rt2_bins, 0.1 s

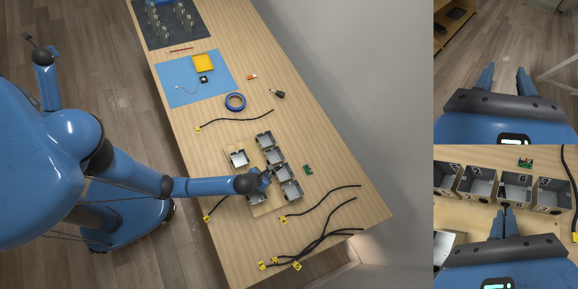R 446 -683 57, 64 -35 -68, -34 -93 16, 7. L 377 505 162, 35 74 -57, 91 -42 0, 48. Base. Camera 35 -594 1048, 38 17 -91, 52 -85 6

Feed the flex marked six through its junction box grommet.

0 128 128 128 128 128 129 254 128 128 128 128 128 128 124 128 128 128
